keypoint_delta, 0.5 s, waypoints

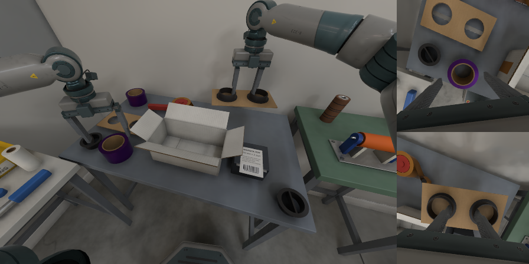R 190 309 550, 0 100 0, 100 0 -8, 69. L -341 391 378, 0 100 0, 97 0 24, 128. Base. Camera 503, 0 70 71, 100 0 0

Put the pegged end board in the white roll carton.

R347478389507499511494499487 L500500500
